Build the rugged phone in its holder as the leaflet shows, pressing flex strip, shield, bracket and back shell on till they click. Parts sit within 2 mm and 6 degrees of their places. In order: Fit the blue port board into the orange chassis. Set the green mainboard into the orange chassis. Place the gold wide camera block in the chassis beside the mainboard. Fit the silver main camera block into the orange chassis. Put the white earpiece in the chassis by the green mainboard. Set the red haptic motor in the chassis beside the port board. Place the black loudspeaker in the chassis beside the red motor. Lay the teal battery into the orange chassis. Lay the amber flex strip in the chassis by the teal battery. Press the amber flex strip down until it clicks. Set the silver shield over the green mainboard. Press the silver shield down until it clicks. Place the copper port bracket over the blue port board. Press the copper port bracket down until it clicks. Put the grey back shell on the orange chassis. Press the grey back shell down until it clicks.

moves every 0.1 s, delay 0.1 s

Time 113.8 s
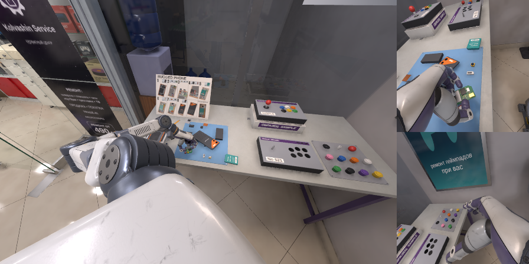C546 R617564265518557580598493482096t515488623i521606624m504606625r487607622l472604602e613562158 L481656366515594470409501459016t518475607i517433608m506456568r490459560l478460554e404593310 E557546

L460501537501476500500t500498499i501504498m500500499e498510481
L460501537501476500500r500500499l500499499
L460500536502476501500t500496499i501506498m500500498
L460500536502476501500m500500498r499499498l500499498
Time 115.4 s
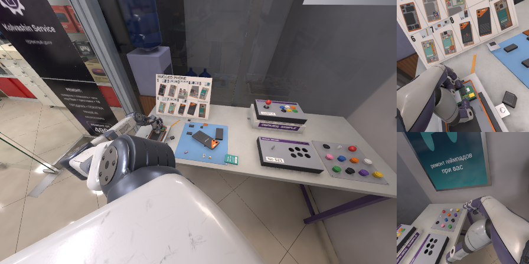C546 R617564265518557580598493482096t515488623i521606624m504606625r487607622l472604602e613562158 L435660410531595499483504402016t518475607i517433608m506456565r490458558l478459553e405596308 E557546

hold
L500501500
L500504501495500495500
L500506501490500490500
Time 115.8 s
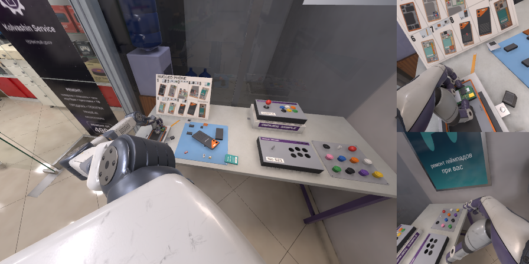C546 R617564265518557580598493482096t515488623i521606624m504606625r487607622l472604602e613562158 L435661410533594496483502402016t517475607i517433608m506456567r490459560l479460554e405597309 E557546

L500506501492501491500
L500505501
L500503500
hold
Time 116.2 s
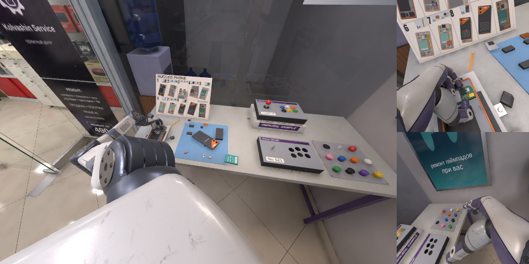C546 R617564265518557580598493482096t515488623i521606624m504606625r487607622l472604602e613562157 L435663410540591490482497402016t517475607i517433608m506456567r490459560l479460554e408599312 E557546

L499501500
L499501502
L499501502501500500500
L499501501503500500500t500498499i501503499m500500501
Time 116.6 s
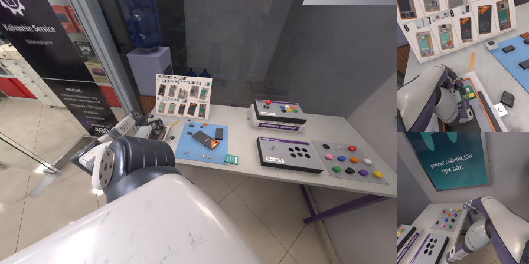C546 R617564265518557580598493482096t515488623i521606624m504606625r487607622l472604602e613562158 L435663410540591490482497402016t517475607i517433608m506456567r490459560l479460554e408599312 E557546

Lt500499500i500501500m500500501
Lt500501500i500499500m500500499
Lt499503500i499497500m500500499
hold
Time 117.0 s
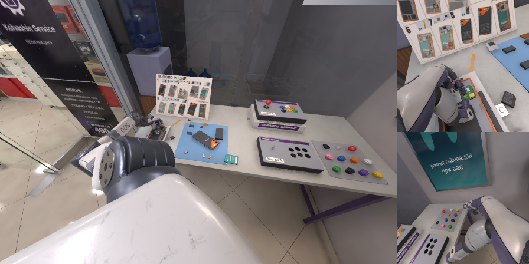C546 R617564265518557580598493482096t515488623i521606624m504606625r487607622l472604602e613562158 L435663410540591492482500402017t518476607i517432608m506456567r490459560l479460554e408600312 E557546

hold
Lt500501500
Li500499500
Li500499500
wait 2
L501498500
L502494499500499500500
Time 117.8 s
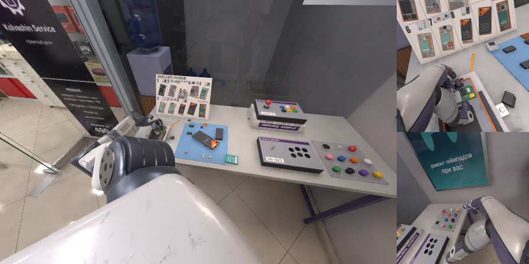C546 R617564265518557580598493482096t515488623i521606624m504606625r487607622l472604602e613562158 L435663410540591492482500402020t517478607i517430608m506456567r490459560l479460554e408599311 E557546

L509486494500495501500t500499500i500499500m500500502r500500502l500500501
L518481487500490501500t500495500i500505500m500501507r500501506l500501505
L529485478500485501500e486495472
L537494473500482501500t500495500m500500505e496510469
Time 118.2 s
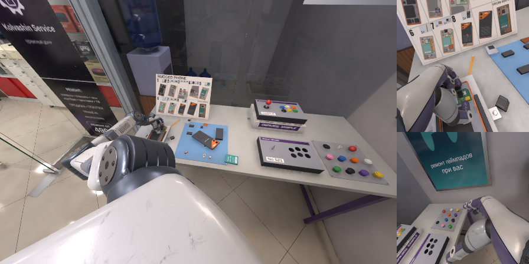C546 R617564265518557580598493482096t515488623i521606624m504606625r487607622l472604602e613562157 L440657407539592496491499400017t517476607i517432608m506457571r490460563l478461557e403596304 E557546

L543499471500479500500i500504500e507527467
L545500472500478500500e520540468
L546500470500476501500t500498500i500502500
L549500468500475501500
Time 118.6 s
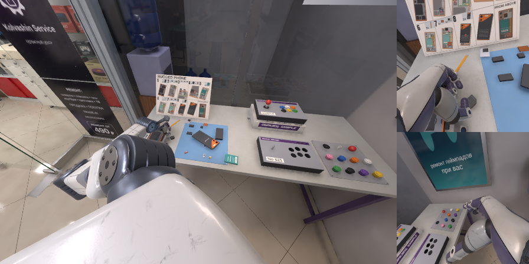C546 R617564265518557580598493482096t515488623i521606624m504606625r487607622l472604602e613562158 L457656395538592508521499402011t517472607i518436608m506456574r490460566l478461559e410611290 E557546

L551500467500474501500t500499499i500503499m500500499r500500499
L552500466499473501500t500501500i500501500m500500501r500500501
L553501466499473502500t500499499i500503499m500500499r500500499l501500499e558535490
L553501466499473502500t500499500i500499500m500500501r500500501l501500500e549524502
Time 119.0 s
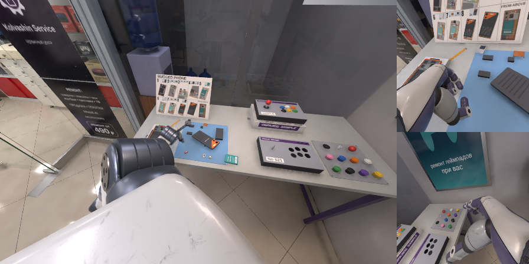C546 R617564265518557580598493482096t515488623i521606624m504606625r487607622l472604602e613562158 L478656382532593521556500417009t517471606i518438608m506457574r490460566l478461559e434629282 E557546

L553501466498473501500e544518512
L552502466498474501500l500500501e544514519
L553502465498474502500e555514515
L553503466498474502500e569513502
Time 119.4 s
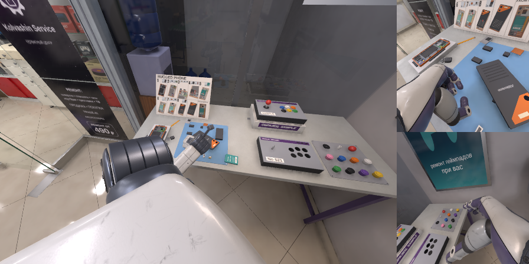C546 R617564265518557580598493482096t515488623i521606624m504606625r487607622l472604602e614562158 L499656368521593530583500444008t517470606i518437608m506457575r490460566l479461559e453636286 E557546

L550507468498476501500e572510490
L537516477498483501500
L521521486498490501500
L507516495
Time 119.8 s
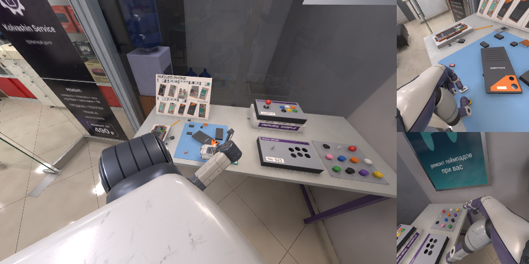C546 R617564265518557580598494482096t515488623i521606624m504606625r487607622l472604602e613562158 L516660357510594534596500471008t517470606i518437608m506457575r490460566l479461560e474639282 E557546

hold
hold
hold
L498508503
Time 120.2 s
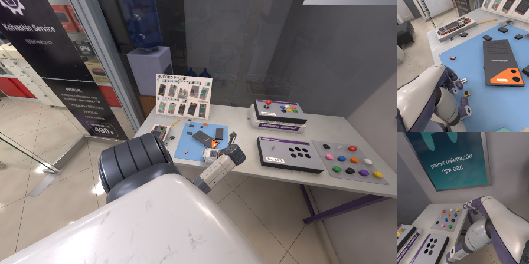C546 R617564265518557580598493482096t515488623i521606624m504606625r487607622l472604602e614562157 L517663356509594533596500473008t517470606i518437608m506457575r490460566l479461560e476639282 E557546

L496515506
L495518505
L497515503
L499509500
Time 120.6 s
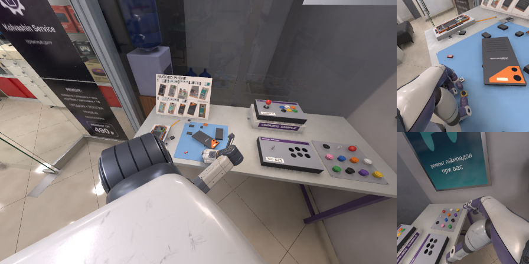C546 R617564265518557580598493482096t515488623i521606624m504606625r487607622l472604602e613562157 L516668358509594533596500473008t517470606i518437608m506457575r490460566l479461560e474639281 E557546

hold
L500505500
Li499500501
L500504500
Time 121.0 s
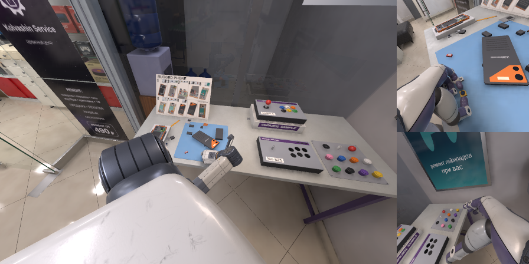C546 R617564265518557580598493482096t515488623i521606624m504606625r487607622l472604602e613562158 L516669358509594533596501473008t517470606i518437607m506457575r490460566l479461560e474639282 E557546

L501502500
L501500500t500495500i500504501
hold
Li501505500
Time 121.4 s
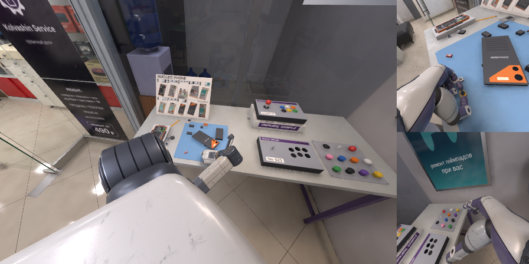C546 R617564265518557580598493482096t515488623i521606624m504606625r487607622l472604602e613562158 L516668358509594533596501473003t517466606i518439608m506457575r490460566l479461560e475639282 E557546

Li501505500
Lt500502500i500501500
Lt501500498i500503498m500500498r500500498l500500499
Lt501498498m500500497r500500497l501500497
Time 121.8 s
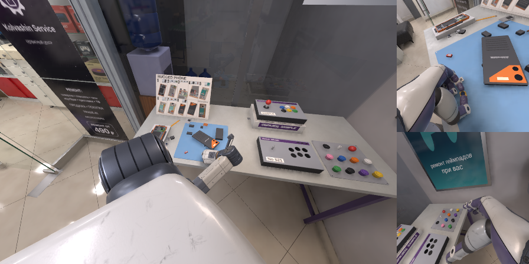C546 R617564265518557580598493482096t515488623i521606624m504606625r487607622l472604602e613562158 L516668358509594533596500473003t517467606i518442608m506457574r490460566l479461560e475639281 E557546

Lt501496498i501503498m500500497
Lm500500497r500500497l501499497
Lm500500497r500500497l500500497
Lt500498499i500502500m500500497
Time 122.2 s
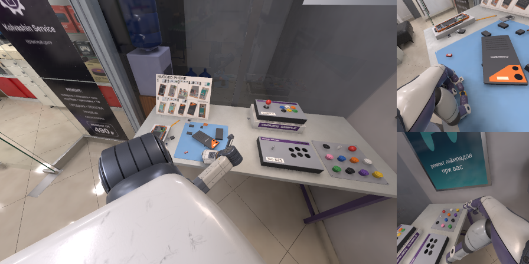C546 R617564265518557580598493482096t515488623i521606624m504606625r487607622l472604602e613562158 L516668358509594533596500473002t518466606i519442607m506456570r490460562l479460556e475639281 E557546

Lm500500497r500499498l500499498
L500500500
L500498500i500502499l500499500
L500494500
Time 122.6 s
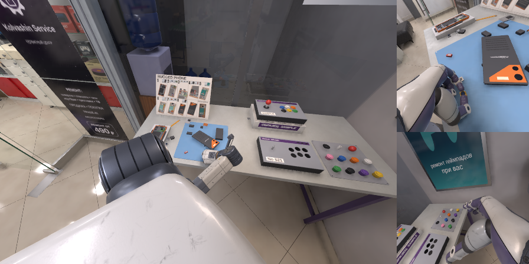C546 R617564265518557580598493482096t515488623i521606624m504606625r487607622l472604602e613562158 L516668358509594533596500472002t518466606i519442608m506456567r490459560l479459554e475639281 E557546

L500482500
L497472502500502500500e497499509
L483470510499508501500e481499514
L468476520499515502500e463498515
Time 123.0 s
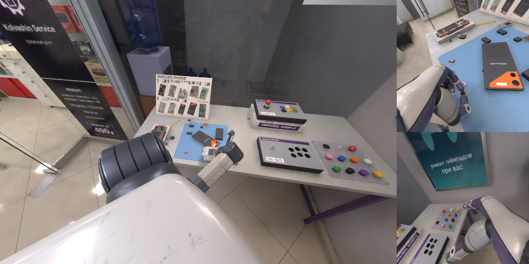C546 R617564265518557580598493482096t515488623i521606624m504606625r487607622l472604602e613562158 L513659359510594532595501468002t518466606i518442608m506456567r490459560l478459554e472639285 E557546

L457487526498519502500e449495513
L453496528498521503500
L451499529498522503500
L452499528498523503500
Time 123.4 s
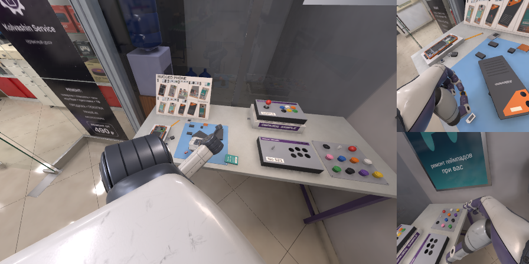C546 R617564265518557580598493483096t515488623i521606624m504606625r487607622l472604602e614562157 L495656370515596525581503442002t518466606i518442608m506456567r490459560l478459554e450635289 E557546

L453499528499523504500e440476506
L452499528499522504500t500497499i501503499m500500501e441472506
L452499529500522504500m500499500e446468504
L452500529500522504500t500496498i501504498r500499499l501500499e449465503
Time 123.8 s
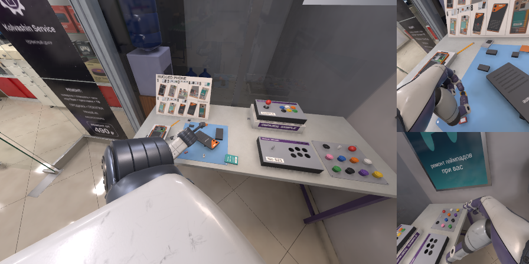C546 R617564265518557580598493483096t515488623i521606624m504606625r487607622l472604602e613562157 L473655383517597517555506416002t518466606i519442608m506456567r490459560l478459554e426624291 E557546

L452500528500522504500i500505498m500499498r500499498
L452500528500522503500m500500498l500500498
L451499529501522503500m500500498r500499498
L451500528501522503500
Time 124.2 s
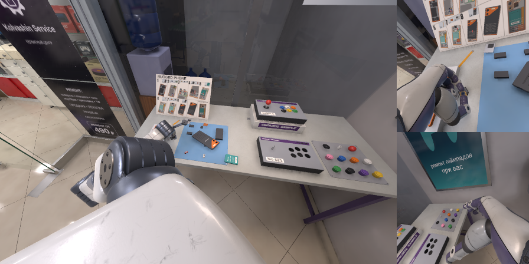C546 R617564265518557580598493483096t515488623i521606624m504606625r487607622l472604602e613562158 L456655394516598512529507404003t518466606i518442609m506456565r490458558l478459553e408608294 E557546

L452500528501522504500e472458513
L452500528502522504500e481466514
L455501527502520503500e491478514
L457501525502519503500e495482516
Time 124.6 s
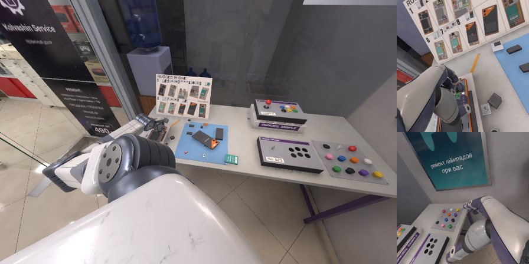C546 R617564265518557580598493482096t515488623i521606624m504606625r487607622l472604602e613562157 L437655405515598509498510400003t518466606i518442609m506456565r490457558l478459552e400593300 E557546

L464506521502516502500e501491516
L474513515502512502500e508506512
L486514508501507501500e509512506
L495508503
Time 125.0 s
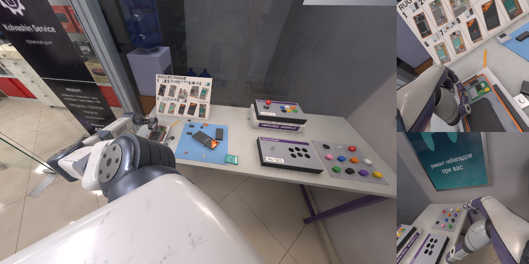C546 R617564265518557580598493482096t515488623i521606624m504606625r487607622l472604602e613562157 L425659411514599509480512403003t518466606i518442609m506456565r490457558l478459552e402594305 E557546

Lt500497499
Lt500498499i501503498
Lm500500501r500501501l501500501
Lm500500502r500501502l501500502
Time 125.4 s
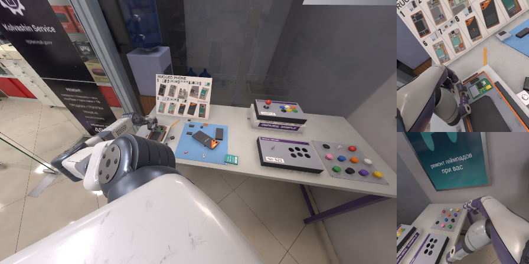C546 R617564265518557580598493482096t515488623i521606624m504606625r487607622l472604602e613562158 L425659412514599509479512403003t518467607i519442608m506456565r490458558l478459552e402594306 E557546

L500501500
L499502500500500495500m500501502
L498504500499500489500
L497504500498501485500
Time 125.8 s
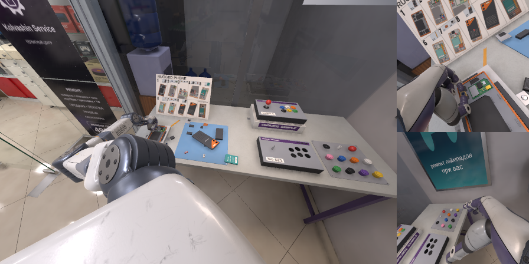C546 R617564265518557580598493482096t515488623i521606624m504606625r487607622l472604602e613562158 L425660412521597508480513403002t518467607i519442608m506456568r490458560l479459554e403596306 E557546

L498505500498501484500
L499505500499501488500
L500505500
L500503500
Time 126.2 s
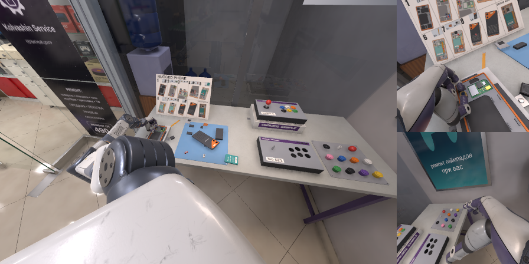C546 R617564265518557580598493482096t515488623i521606624m504606625r487607622l472604602e613562157 L425662411537593506481514403002t518467607i519442608m506457568r490458560l479459554e408602307 E557546

hold
L501500499
L502500498499500500500
L501501499495499498500
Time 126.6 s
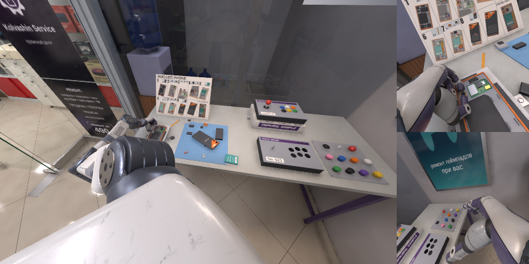C546 R617564265518557580598493482096t515488623i521606624m504606625r487607622l472604602e613562158 L425662411537593506481514403002t518467607i519442608m506457568r490458560l479459554e408602307 E557546

L500502501489499495500r500500501l500500501
L499502502489499495500t500499499i500501499
L500501501t500501500i500499500r500500499l500500499
Lt500503501i500497500r500500499l500500499
